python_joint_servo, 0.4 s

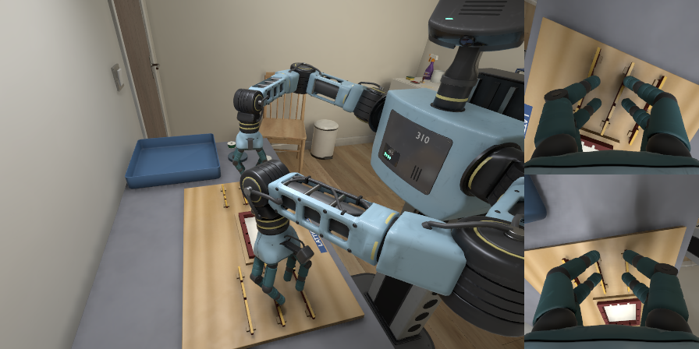R joints 107 58 -105 105 -79 84 53, 471 -237 71, 1 8 -100, -99 13 0, 30, tips 19 -23 131, 19 23 131, -19 23 131, -19 -23 131. L joints 97 31 -98 89 93 -104 -101, 483 180 57, -12 29 -95, 92 38 0, 30, tips 19 23 131, 19 -23 131, -19 -23 131, -19 23 131. Torso joints 632. Base. Camera 601 464 518, -20 -81 -55, -97 23 2
right.servo_j([1.869, 1.005, -1.832, 1.833, -1.373, 1.459, 0.929])
right.gripper.move(0.030)
right.move_thumb(0.019, -0.023, 0.131)
right.move_index(0.019, 0.023, 0.131)
right.move_middle(-0.019, 0.023, 0.131)
right.move_ring(-0.019, -0.023, 0.131)
left.servo_j([1.698, 0.549, -1.715, 1.554, 1.617, -1.808, -1.760])
left.gripper.move(0.030)
left.move_thumb(0.019, 0.023, 0.131)
left.move_index(0.019, -0.023, 0.131)
left.move_middle(-0.019, -0.023, 0.131)
left.move_ring(-0.019, 0.023, 0.131)
torso.move(0.632)
base.move(0.000, 0.000, 0.000)

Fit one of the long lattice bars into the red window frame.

right.servo_j([1.855, 1.008, -1.823, 1.811, -1.368, 1.465, 0.776])
right.move_thumb(0.019, -0.022, 0.131)
right.move_ring(-0.019, -0.024, 0.131)
left.servo_j([1.713, 0.569, -1.735, 1.663, 1.517, -1.779, -2.061])
left.move_index(0.019, -0.024, 0.132)
left.move_middle(-0.019, -0.024, 0.132)
left.move_ring(-0.019, 0.024, 0.132)
